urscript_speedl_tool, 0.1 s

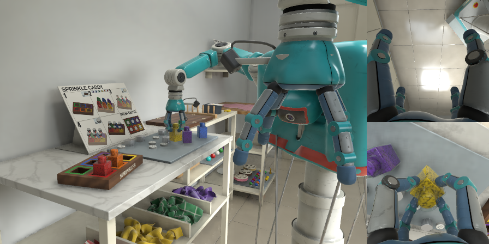R -30 243 1152, 1 100 0, -79 1 -61, 36, tips 0 -25 122, 24 0 121, 0 24 121, -25 0 122. L 136 94 323, 0 100 0, -27 0 96, 126, tips 0 73 123, 73 0 123, 0 -73 123, -73 0 123. Base. Camera 335, 0 18 98, 100 -1 0

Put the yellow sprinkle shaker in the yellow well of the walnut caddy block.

speedl(in_tool([-0.022, 0.237, -0.038, 0.00, 0.00, -0.51]), a=5) # right
rq_move(213) # right
set_thumb([0.000, 0.000, 0.000]) # right
set_index([0.000, 0.000, 0.000]) # right
set_middle([0.000, 0.000, 0.000]) # right
set_ring([0.000, 0.000, 0.000]) # right
speedl(in_tool([0.000, 0.000, 0.000, 0.00, 0.00, 0.00]), a=5) # left
rq_move(0) # left
set_thumb([0.000, 0.000, 0.000]) # left
set_index([0.000, 0.000, 0.000]) # left
set_middle([0.000, 0.000, 0.000]) # left
set_ring([0.000, 0.000, 0.000]) # left
set_base([0.000, 0.000, 0.00])
